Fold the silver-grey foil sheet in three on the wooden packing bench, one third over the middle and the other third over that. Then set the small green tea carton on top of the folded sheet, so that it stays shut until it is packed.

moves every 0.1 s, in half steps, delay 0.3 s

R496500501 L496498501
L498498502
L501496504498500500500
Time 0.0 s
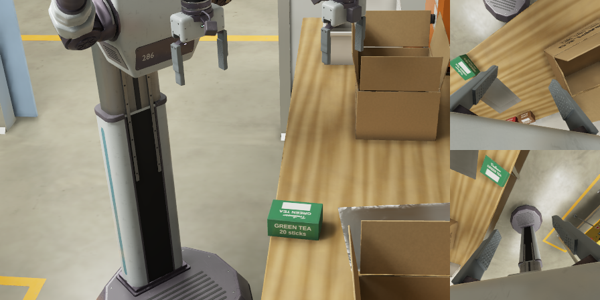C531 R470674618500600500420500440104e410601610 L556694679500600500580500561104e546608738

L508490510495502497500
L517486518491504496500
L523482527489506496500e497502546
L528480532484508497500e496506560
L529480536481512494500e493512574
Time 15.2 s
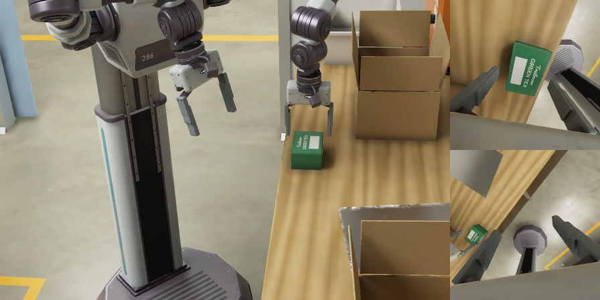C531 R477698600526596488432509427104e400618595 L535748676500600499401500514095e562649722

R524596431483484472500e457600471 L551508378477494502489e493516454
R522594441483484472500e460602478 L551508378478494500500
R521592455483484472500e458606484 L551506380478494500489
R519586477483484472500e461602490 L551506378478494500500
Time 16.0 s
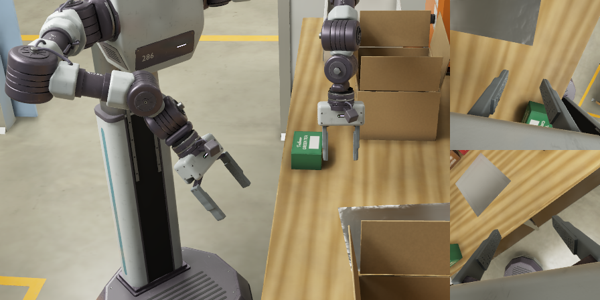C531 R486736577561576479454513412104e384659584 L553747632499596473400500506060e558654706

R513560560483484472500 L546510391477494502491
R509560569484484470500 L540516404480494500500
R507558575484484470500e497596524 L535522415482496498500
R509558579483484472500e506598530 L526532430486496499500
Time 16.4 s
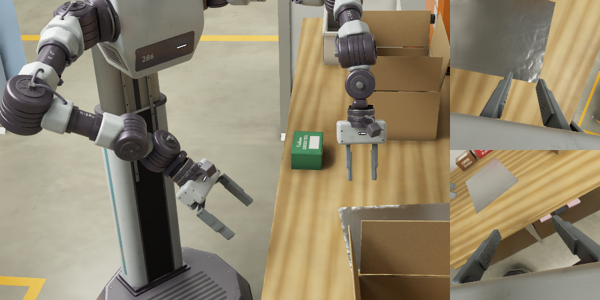C531 R489749583575563479465510407104e379676586 L562749609499591460400500502044e554661694

R510556582485484473500e515600536 L520544443
R508558583485484473500e516604542 L512554462
R506556583485484473500e522600545 L505560475
R504560580488488479500 L501554486
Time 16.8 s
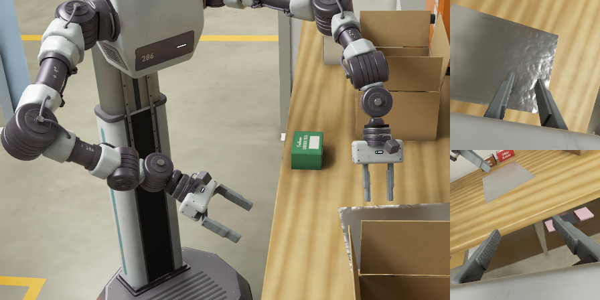C531 R490759594585549481475506403104e378689589 L568753595499587451400500500040e548667686

R506562581 L498544491
R505556568497498495500 L498524498
R503544556
R500526533
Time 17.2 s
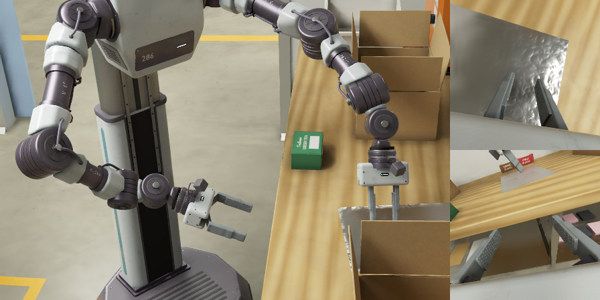C531 R492770609594533487486501401104e381708597 L570764588500587450400499500040e538678675

hold
R499502504
hold
hold
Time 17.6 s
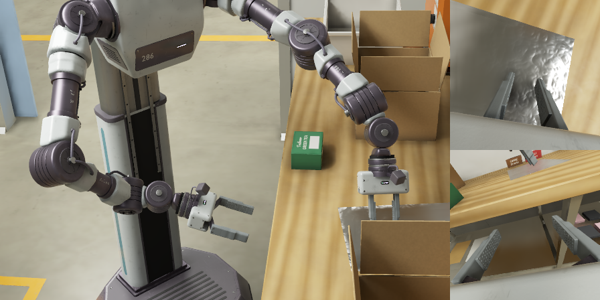C531 R492779620594531487486500401104e384719604 L570767587500586450400500500040e534682672

hold
hold
R500496502
R499496504
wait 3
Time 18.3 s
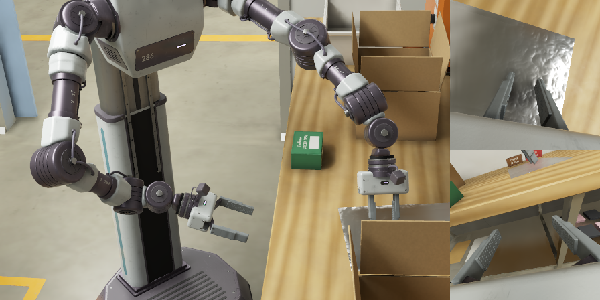C531 R493779620594531487486500401104e385718604 L570767587500586450400500499040e534682672

hold
L493500507
L492506509
L492508509
L495510507
L497508505
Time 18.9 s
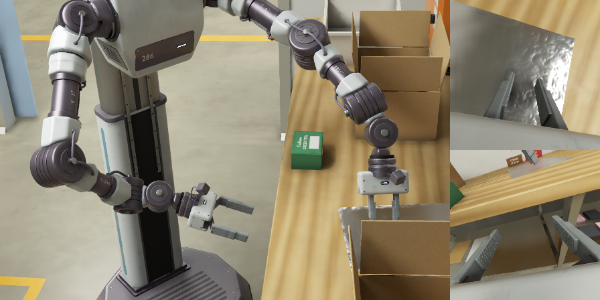C531 R493779620594531487486500401104e384718604 L570767587500586450400500499040e534682673

L497510505
L495496505
L495496507
hold
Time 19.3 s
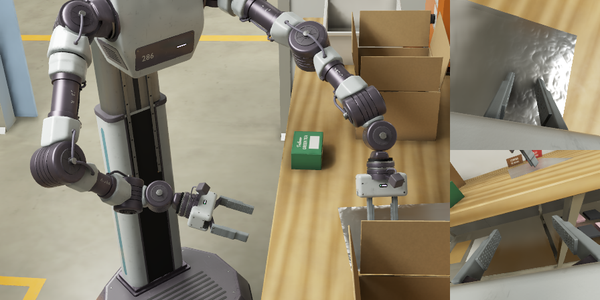C531 R492779621594531487486500401104e384718604 L570769587500586450400500499040e533683672

hold
hold
hold
L497500505
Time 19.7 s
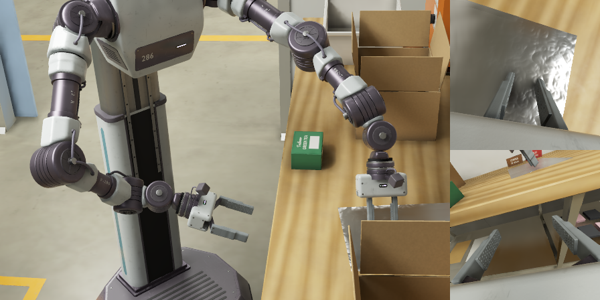C531 R493779620594531487486500401104e385718604 L570769587500586450400500499040e534683673

L495504507502502498500
L479506514508504500500
L460506527516504499500
L433508540523506498500
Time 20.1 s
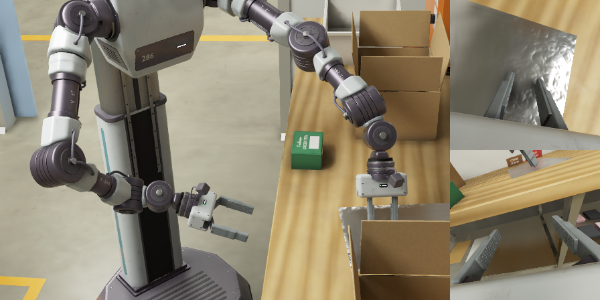C531 R492779621594531487486500401104e384718604 L570769588500587450400500500040e533683672

L415508550525506499500
L405506557525506499500
L403506558525506499500
L403506556525508499500
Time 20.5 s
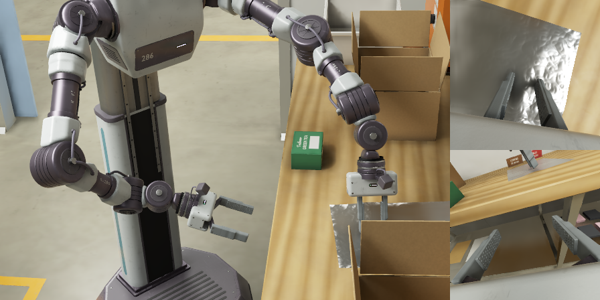C531 R492779620594531487486500401104e385718604 L562769591500591458400501503040e535679673

L405506557525508499500
L403506556525506499500
L403506556525506499500
L405506555525506499500
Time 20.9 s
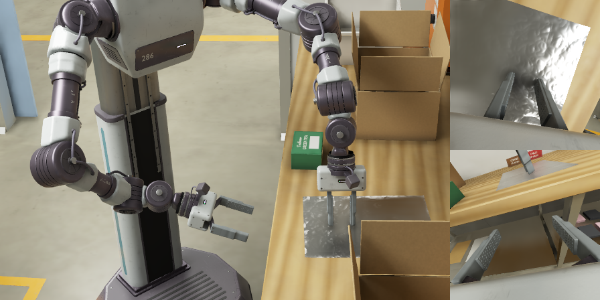C531 R492779621594531487486500401104e385718604 L543770602499597474400501507040e540672676

L410506553527508497500
L422506546525508497500
L440506537523506498500
L464504526516504499500
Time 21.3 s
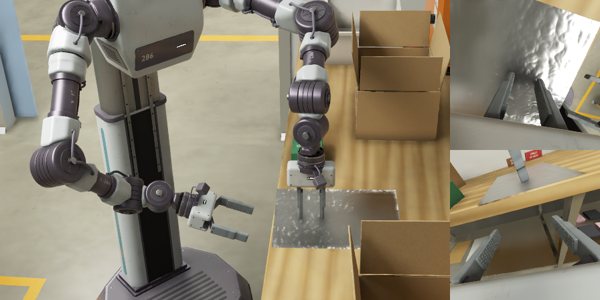C531 R492779621594531487486500401104e385718604 L526771612499599489401501511040e536670672

hold
hold
hold
hold
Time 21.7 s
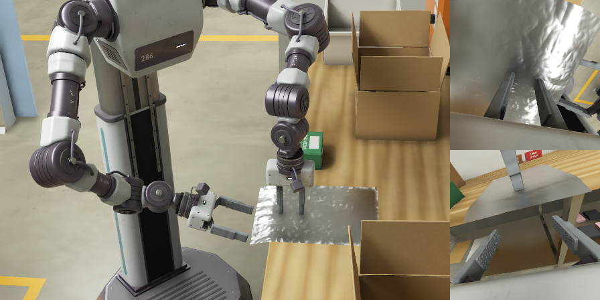C531 R492779620594531487486500401104e385718604 L518771616500600500401500514040e531670668

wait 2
R518494500 L499498504503500515500
R539488500500502500500 L499496504504500529500
R554480496 L505496505506500542500
R553474498 L509500504506500542487
R540456496 L513506505506500540500
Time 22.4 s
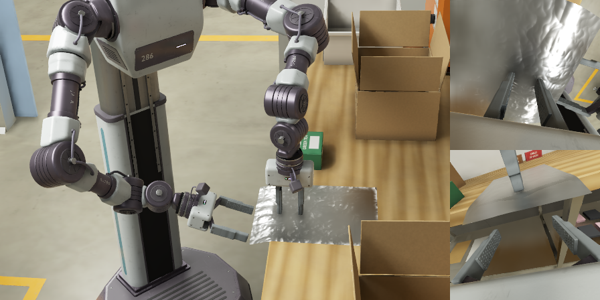C531 R493779620594531487486500401104e385718604 L517771616498600500401498514040e531670668

R527438497e515468475 L512510502505500536478
R521426496e510460469 L508510502501500525500
R525424499e514460472 L505510503500500512489
R531432498e521466478 L501508504
